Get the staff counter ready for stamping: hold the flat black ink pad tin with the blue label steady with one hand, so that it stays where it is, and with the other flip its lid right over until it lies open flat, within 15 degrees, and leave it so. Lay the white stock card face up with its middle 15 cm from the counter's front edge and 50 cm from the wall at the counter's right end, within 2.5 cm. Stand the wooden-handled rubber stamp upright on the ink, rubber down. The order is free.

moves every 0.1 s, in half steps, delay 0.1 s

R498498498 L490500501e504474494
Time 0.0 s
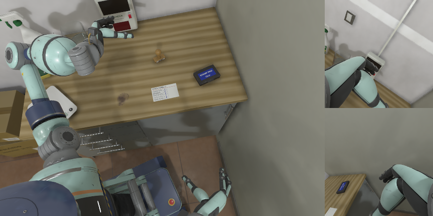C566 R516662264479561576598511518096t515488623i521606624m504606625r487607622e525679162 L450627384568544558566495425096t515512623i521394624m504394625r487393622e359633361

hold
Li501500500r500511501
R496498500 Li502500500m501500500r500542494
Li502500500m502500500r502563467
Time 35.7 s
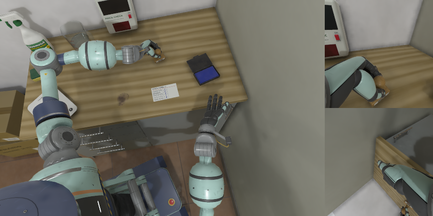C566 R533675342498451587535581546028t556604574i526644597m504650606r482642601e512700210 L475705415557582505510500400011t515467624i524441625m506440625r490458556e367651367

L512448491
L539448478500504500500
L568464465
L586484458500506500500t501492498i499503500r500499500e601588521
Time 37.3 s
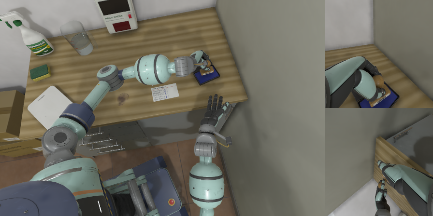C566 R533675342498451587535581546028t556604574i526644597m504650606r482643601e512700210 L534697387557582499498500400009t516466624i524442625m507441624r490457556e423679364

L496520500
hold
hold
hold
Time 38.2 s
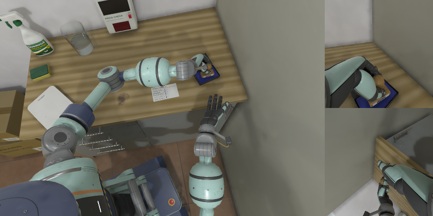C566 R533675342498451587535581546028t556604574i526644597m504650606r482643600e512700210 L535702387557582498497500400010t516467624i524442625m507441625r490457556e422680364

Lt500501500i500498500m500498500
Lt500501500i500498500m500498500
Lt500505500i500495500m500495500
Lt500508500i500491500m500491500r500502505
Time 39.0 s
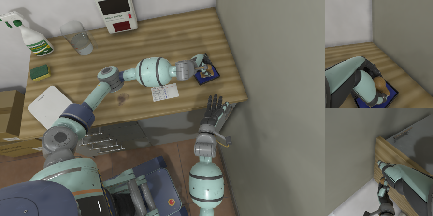C566 R533675342498451587535581546028t556604574i526644597m504649607r482643600e512700210 L535702387558582498497500400036t515479624i524427626m507427625r490460562e422680364

hold
hold
hold
hold
L484480499t500501500i499499500m500499500
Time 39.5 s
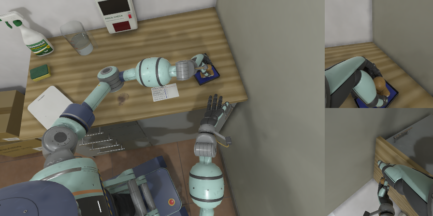C566 R533675342498451587535581546028t556604574i526644597m504650606r482643600e512700210 L535702387558582498497500400044t515482624i524424626m507424625r490460566e422680364

L468460498
L454446498i500499500
L446452489502500502500
L435478471504498508500
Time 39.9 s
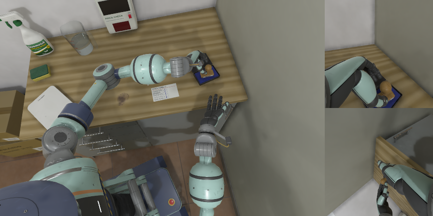C566 R533675342498451587535581546028t556604574i526644597m504650606r482643600e512700210 L527693386557582499497501400045t515483624i524423626m507423625r490460566e416677367

L426512450505496514500e478498505
L421532436505496518500
L419538434505496518500t500498500i500503500m500502500
L427538440505498516500t500495500i500506500m500505500
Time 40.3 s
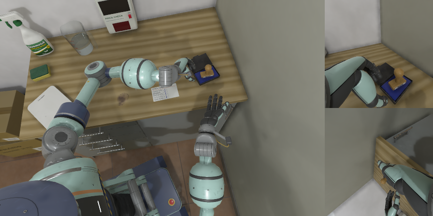C566 R533675342498451587535581546028t556604574i526644597m504650606r482643600e512700210 L511698375548588504500505400044t515483624i524424626m507423625r490460566e408677368

L437532449505498514500t500495500i500506500m500505500
L452524462503498512500t500495500i500506500m500505500
L467516472502498508500t500496500i500505500m500505500
L483508485t500496500m500504500
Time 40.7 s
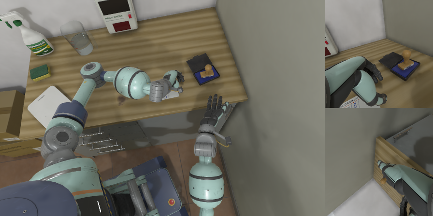C566 R533675342498451587535581546028t556604574i526644597m504650606r482643600e512700210 L501703367541591507501508400033t515478624i524431626m507429625r490460566e404678368

Lt500498500m500501500
Lt500494499i499503499m500503499r500500499
Lt499500500i500500499m500501500r500500501
Lt500499500i500499500r500500501
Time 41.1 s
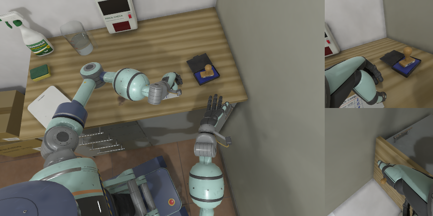C566 R533675342498451587535581546028t556604574i526644597m504650606r482643600e512700210 L500704366540591507501508400024t515473624i523434625m507433625r490460565e404678368

Lt500501500
hold
hold
L500498500
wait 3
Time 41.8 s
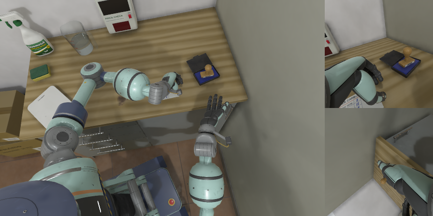C566 R533675342498451587535581546028t556604574i526644597m504650606r482643600e512700210 L500704366540591507501507400026t515473624i524433625m507433625r490460567e404678368

L500520500
L502540500
Rr500502497 L500544500e514516493
L500530500
